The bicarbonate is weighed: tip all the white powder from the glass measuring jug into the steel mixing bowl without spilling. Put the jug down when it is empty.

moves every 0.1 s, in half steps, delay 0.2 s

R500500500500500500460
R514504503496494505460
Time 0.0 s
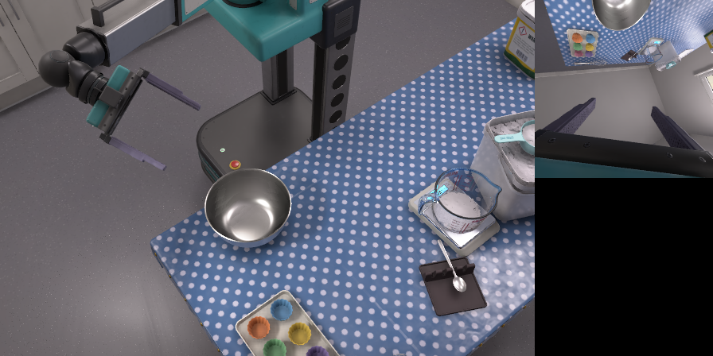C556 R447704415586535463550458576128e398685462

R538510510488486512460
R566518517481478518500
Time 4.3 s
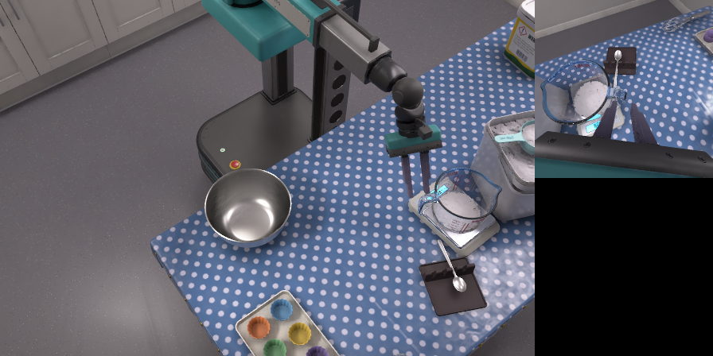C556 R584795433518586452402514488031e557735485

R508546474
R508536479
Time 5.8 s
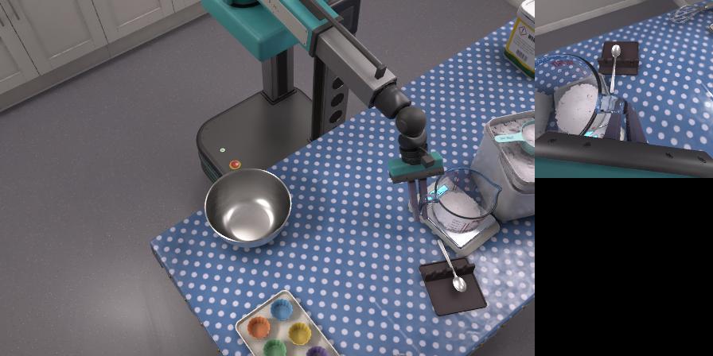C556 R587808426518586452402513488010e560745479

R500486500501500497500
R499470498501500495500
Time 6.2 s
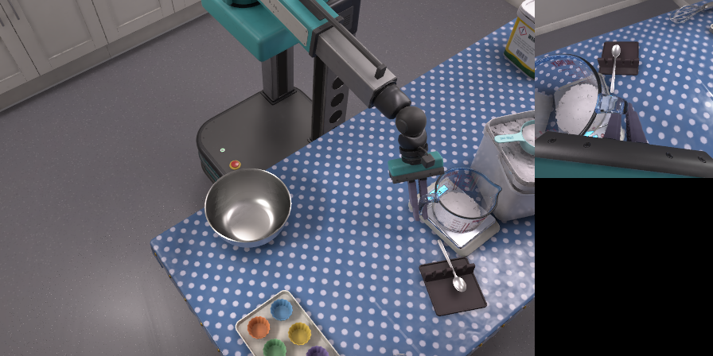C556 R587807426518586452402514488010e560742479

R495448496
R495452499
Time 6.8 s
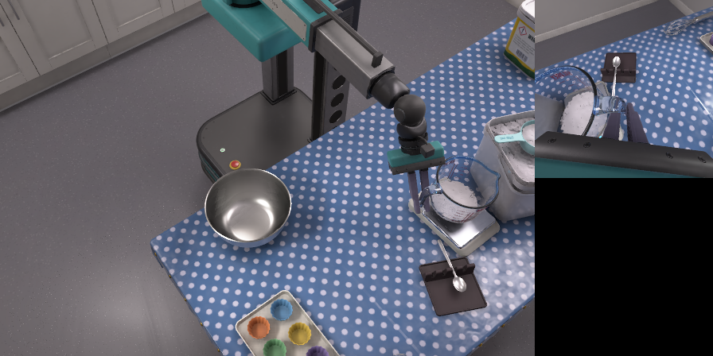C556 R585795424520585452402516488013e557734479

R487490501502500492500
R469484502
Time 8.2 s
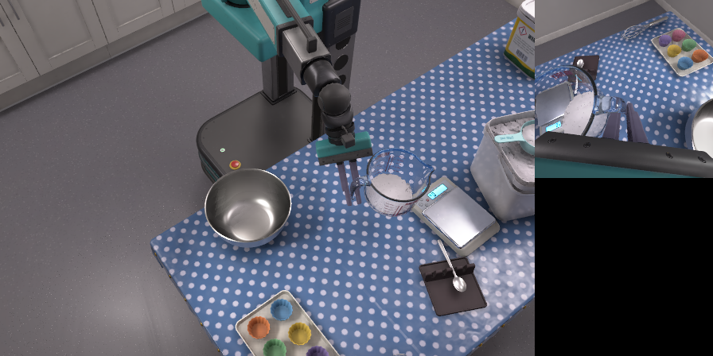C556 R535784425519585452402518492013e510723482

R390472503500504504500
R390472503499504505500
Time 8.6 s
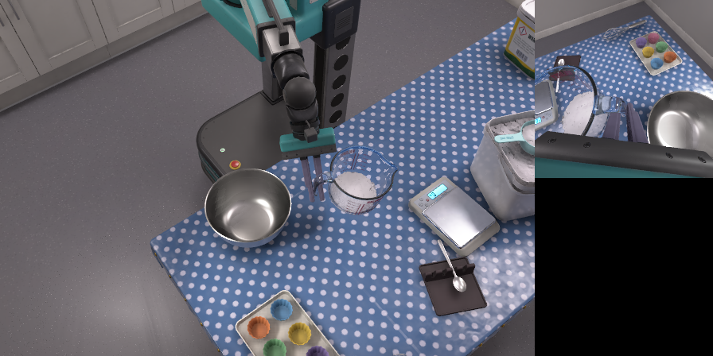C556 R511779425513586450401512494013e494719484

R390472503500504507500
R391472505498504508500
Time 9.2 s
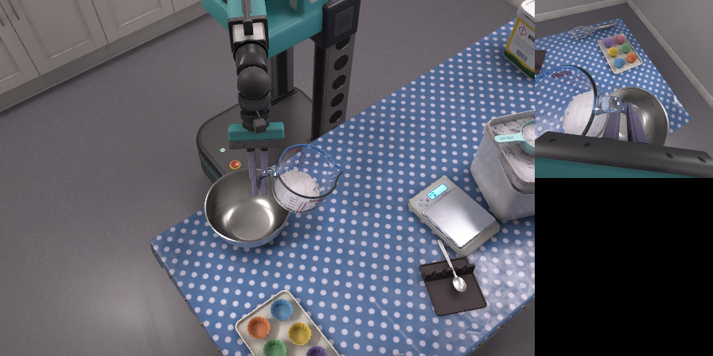C556 R476772425499586449400497498013e473713486

R390470503498504513500
R390470503499504514500
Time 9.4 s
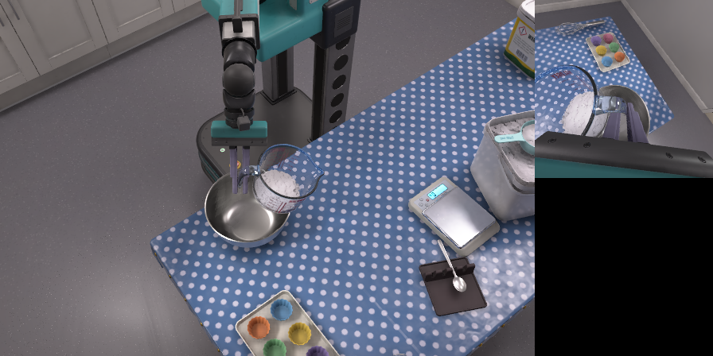C556 R464769425493586449400491499013e467711486

R388470504499502517500
R388470504499502517500
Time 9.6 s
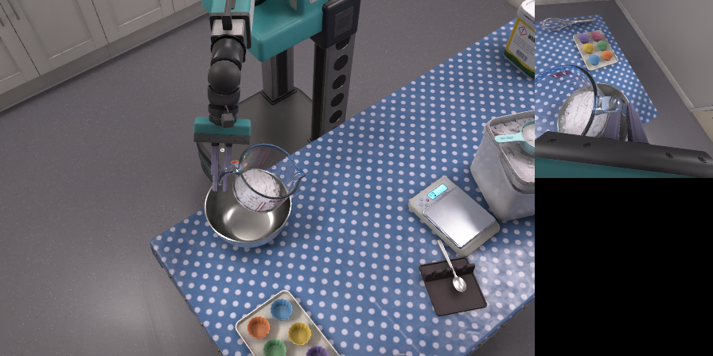C556 R452767425486584448401484500013e461710486

R390470503499504517500
R393470504500504519500
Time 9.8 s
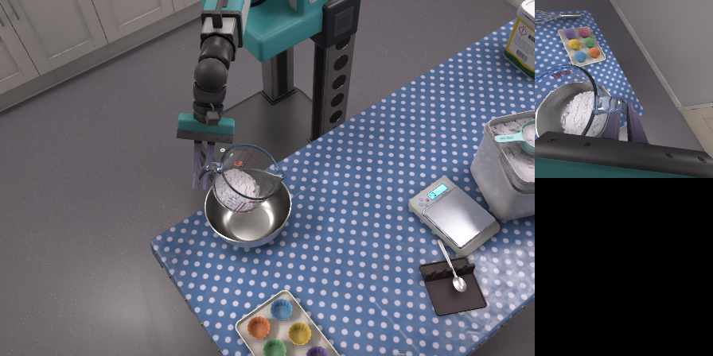C556 R439764425479583448403476501012e455709487

R402470503498502520500
R413472503499502517500
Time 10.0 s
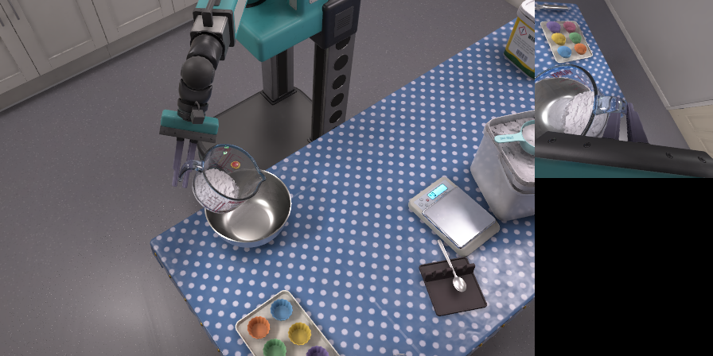C556 R428761425472581448405468502012e450708487

R429476503499502514500
R445480502500502512500
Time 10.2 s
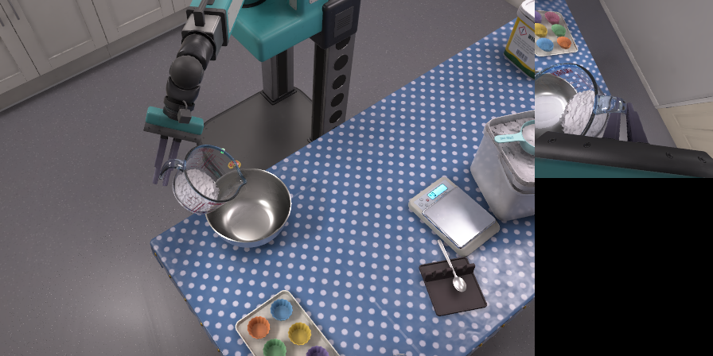C556 R417759426465577447408460503012e445708487

R469488502499500505500
hold
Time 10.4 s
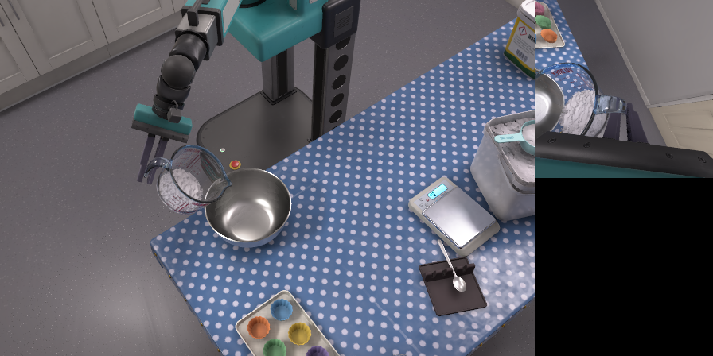C556 R410757426459575448411454504012e443707487

hold
hold
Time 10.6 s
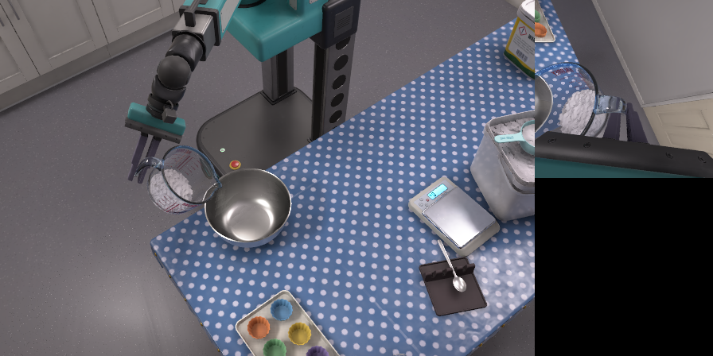C556 R407756426457573447413452504012e442708487

hold
hold
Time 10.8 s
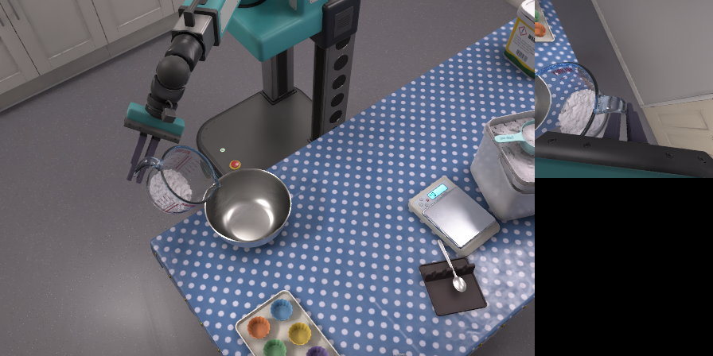C556 R407756426457573447413452504011e442708487

R504494502
hold
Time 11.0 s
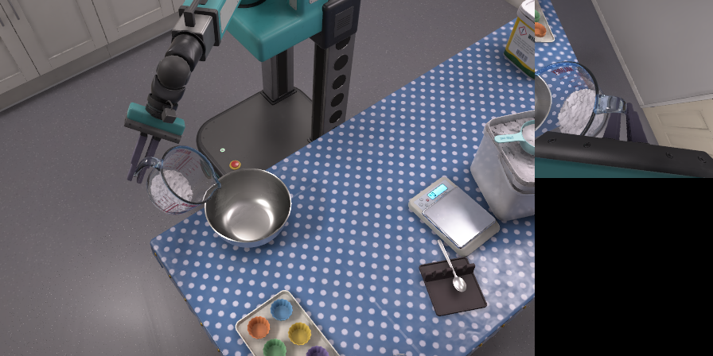C556 R407756426457573447412452504011e442708487

hold
hold
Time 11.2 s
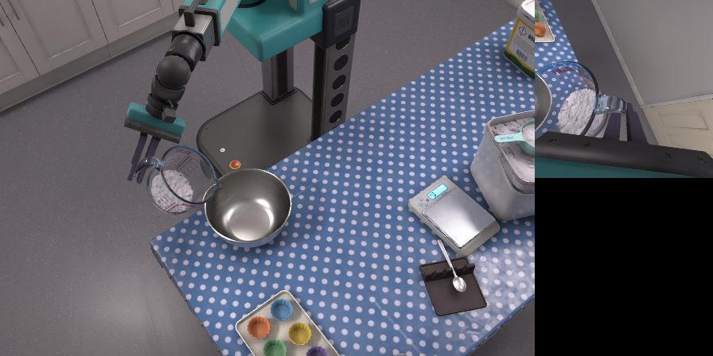C556 R407756426457573447412452504011e443708487

hold
hold
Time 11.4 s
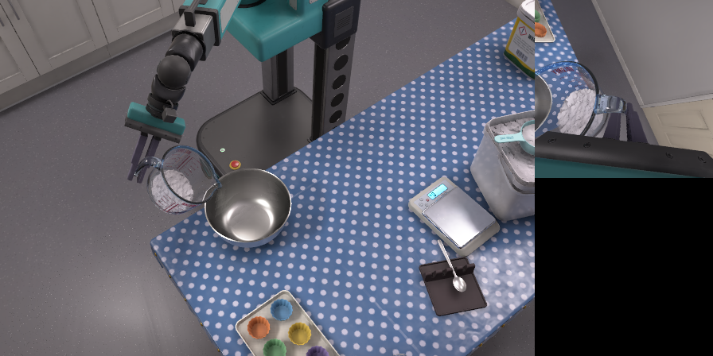C556 R407756426457573447412452504011e443708487

R504494502499500498500
R511488503499500505500
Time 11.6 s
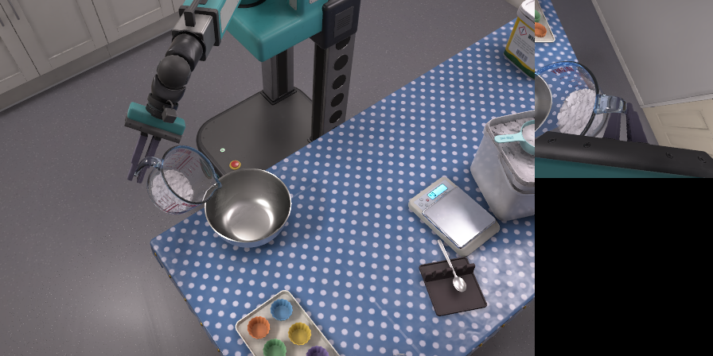C556 R407756426457573447412452504011e443708487

R520478502498500513500
R530472503499500522500
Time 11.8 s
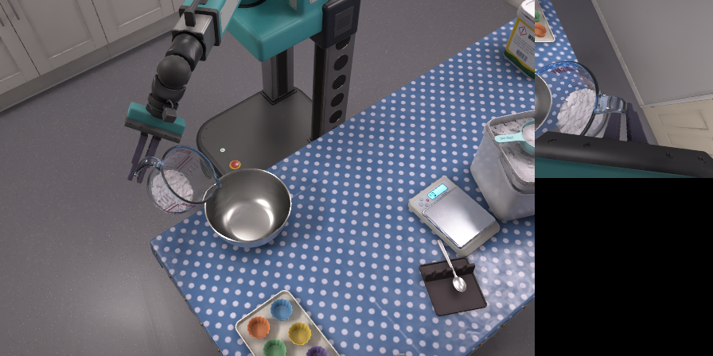C556 R407756426456573447413450504011e445708487

R539468502499500529500
R546468503499500533500
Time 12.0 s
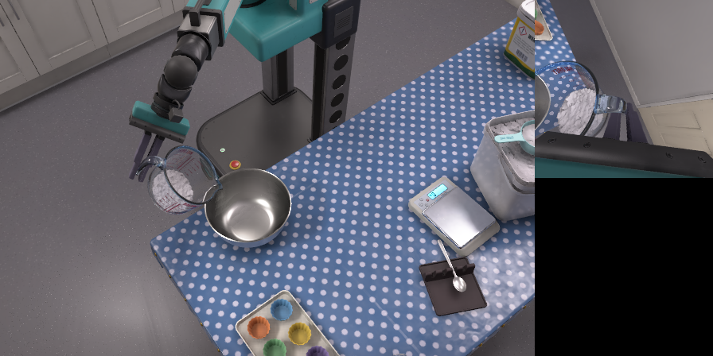C556 R410753426451569447417444504011e450709488

R550468503499500533500
R551468504499500533500
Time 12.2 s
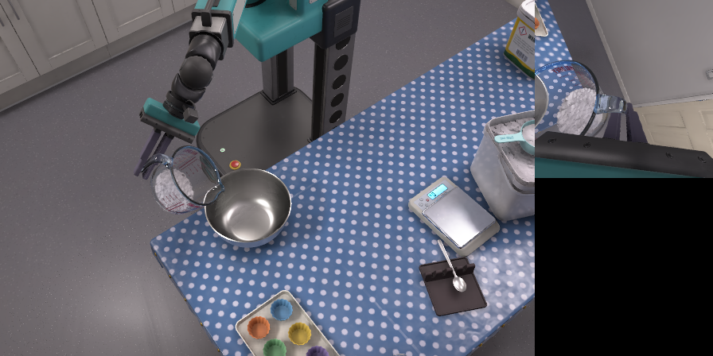C556 R414750426442561446426433505011e460711488

R553472503499500533500
R555474502500500535500
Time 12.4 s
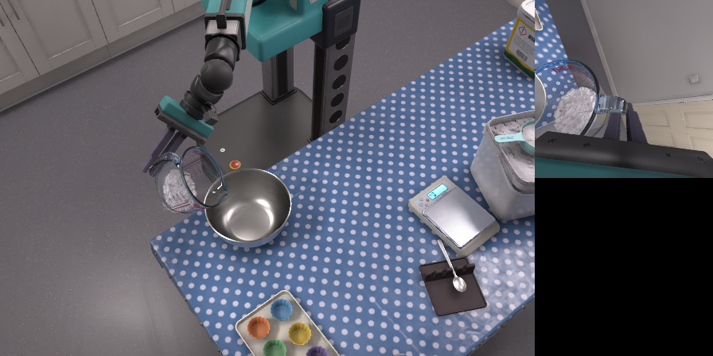C556 R419747426434552446436424505011e468714489

R559476502498498536500
R558480503497498534500
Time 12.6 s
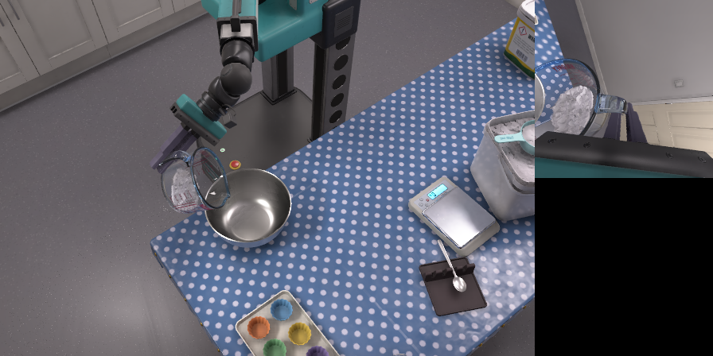C556 R425745426427543446447416506010e477718489

R556482504498500532500
R551484504499500529500
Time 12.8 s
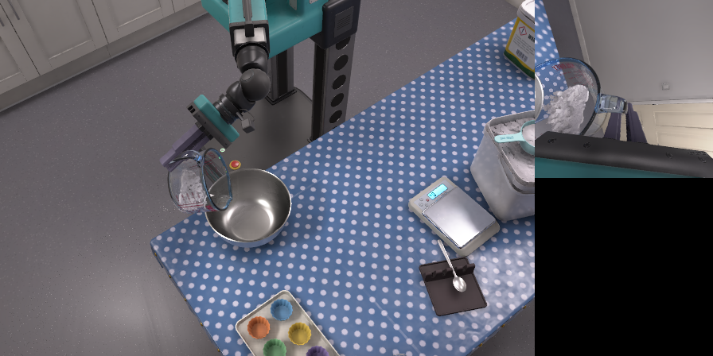C556 R431743427422531446459409506010e484723490

R550486503500500528500
R548486502499500526500
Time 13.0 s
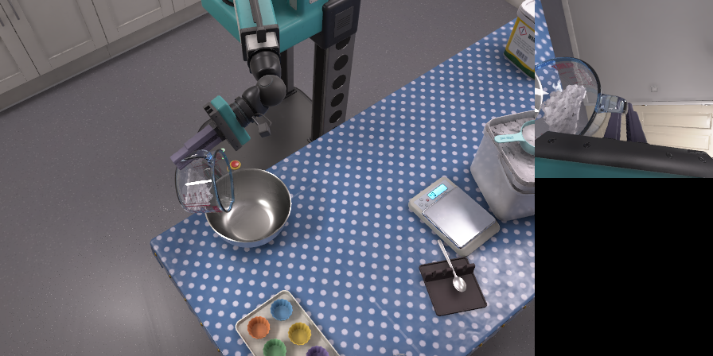C556 R437742427419522446470405507010e491727490

R545488501498500524500
R541490503498500524500
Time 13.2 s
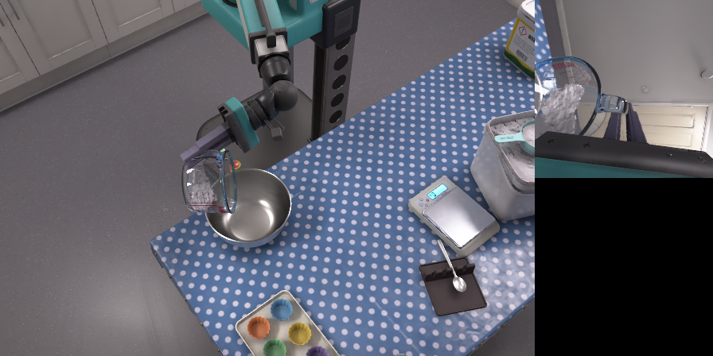C556 R442741427417513446480402507010e496731490

R541490503498500524500
R543492502498500524500
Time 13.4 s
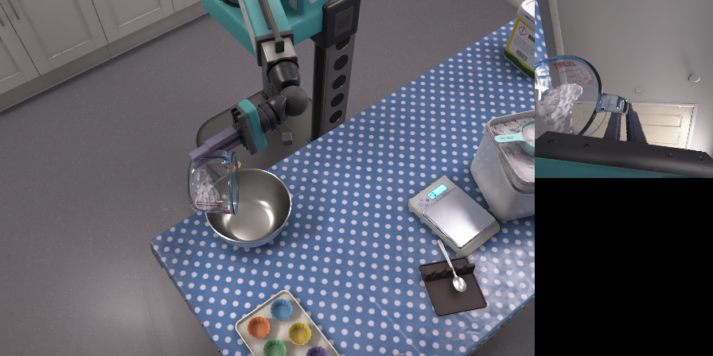C556 R447740427416506446489401507010e500735489

R545492501498500524500
R545494501499500526500
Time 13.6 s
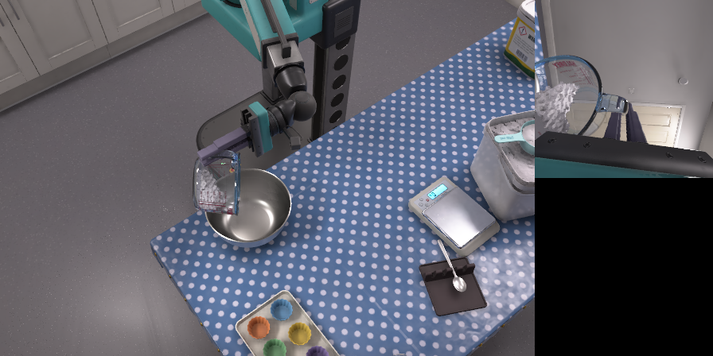C556 R452739428416498446498400508010e504739489

R545494501499498526500
R543496502498500524500
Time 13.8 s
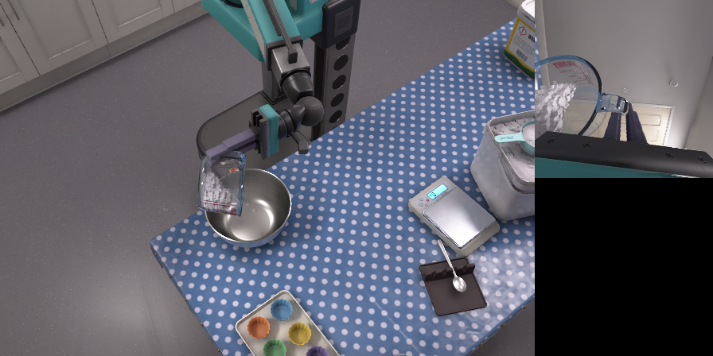C556 R457739428417490446507401508010e508743489

R544496504498500524500
R543498502499500526500
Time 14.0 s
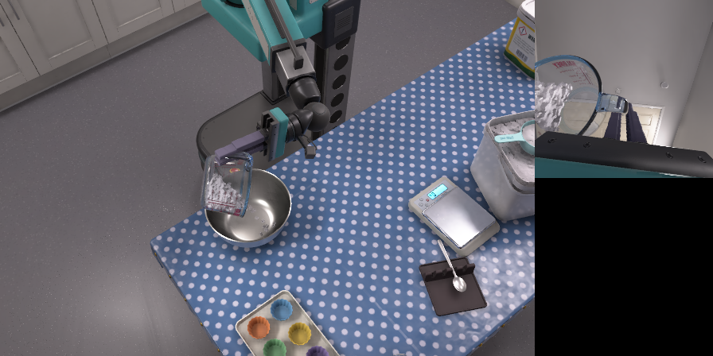C556 R461739428418482445516402508010e511748489

R543500502499500526500
R545502501498500524500
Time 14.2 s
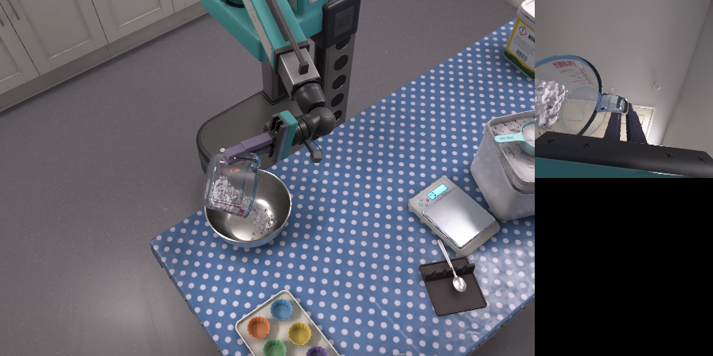C556 R466739428420475446524403509010e514752489

R543504502498500524500
R540504501498500524500
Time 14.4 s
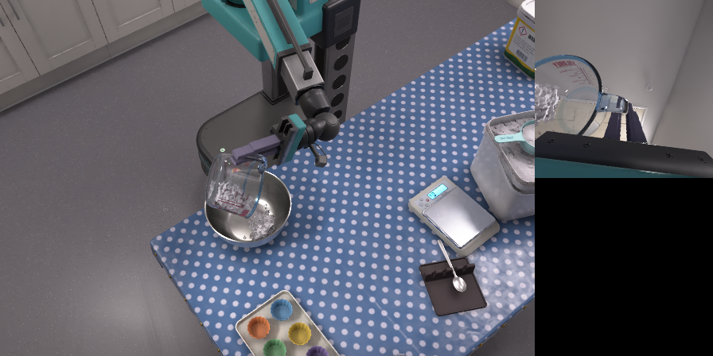C556 R471740428422468446533406509010e517757489

R533504501499498522500
R519500500499498514500
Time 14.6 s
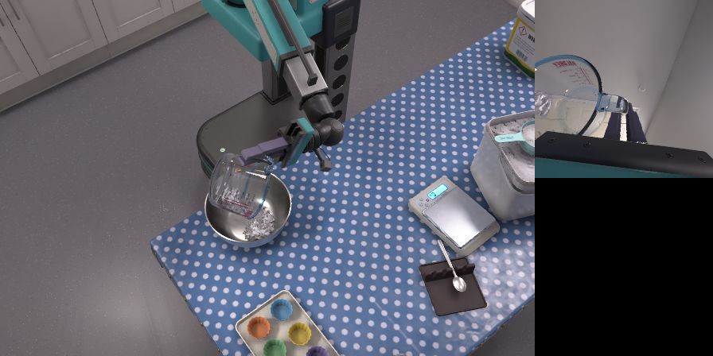C556 R475741429425461446540409509010e519762488

R505498501
hold
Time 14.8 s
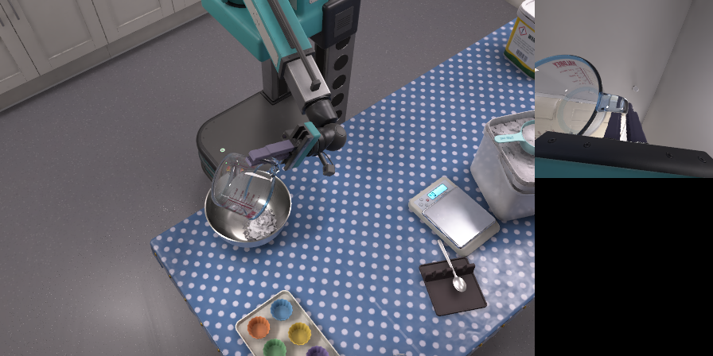C556 R479742429428457446546412510010e519764489

hold
hold
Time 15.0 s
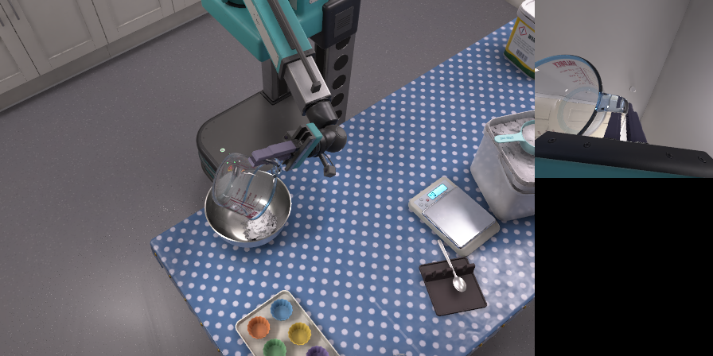C556 R479742429429456445547412510010e519765489

hold
R497494499
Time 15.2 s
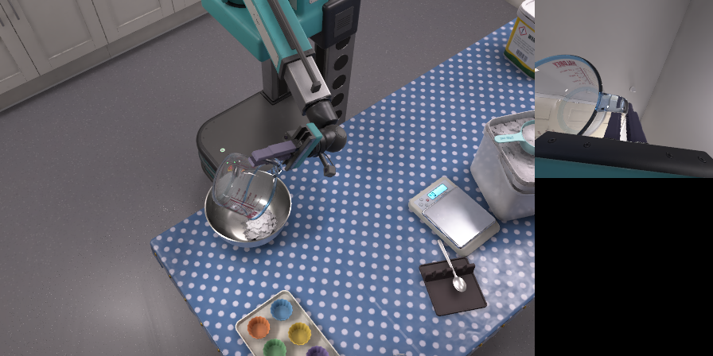C556 R479742429429456445546412510010e519765489

hold
R497494499
